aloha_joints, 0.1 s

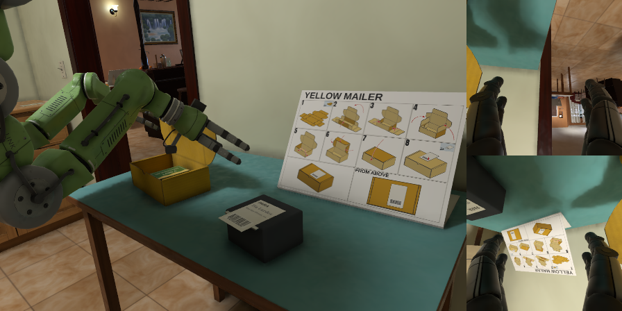R joints -15 -23 21 122 119 94 98, 495 -226 171, 70 -36 -62, 46 89 0, 126, tips 18 -74 147, 18 74 147, -18 74 146, -18 -74 147. L joints 12 -16 26 110 157 80 67, 568 304 171, 77 17 -61, -21 98 0, 126, tips 18 74 147, 18 -74 147, -18 -74 147, -18 74 147. Torso joints 722. Base. Camera -49 -793 388, 67 68 -29, 70 -71 -8
[0.214, -0.282, 0.453, 1.916, 2.744, 1.393, 1.177, 1.00, 0.018, 0.074, 0.147, 0.018, -0.074, 0.147, -0.018, -0.074, 0.147, -0.018, 0.074, 0.147, -0.258, -0.396, 0.363, 2.132, 2.076, 1.645, 1.710, 1.00, 0.018, -0.074, 0.147, 0.018, 0.074, 0.147, -0.018, 0.074, 0.146, -0.018, -0.074, 0.147, 0.722, 0.000, 0.000, 0.000]

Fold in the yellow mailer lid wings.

[0.176, -0.245, 0.443, 1.876, 2.718, 1.374, 1.219, 1.00, 0.018, 0.074, 0.147, 0.018, -0.074, 0.147, -0.018, -0.074, 0.147, -0.018, 0.074, 0.147, -0.261, -0.348, 0.359, 2.082, 2.077, 1.638, 1.719, 1.00, 0.018, -0.074, 0.147, 0.018, 0.074, 0.147, -0.018, 0.074, 0.147, -0.018, -0.074, 0.147, 0.722, 0.000, 0.000, 0.000]
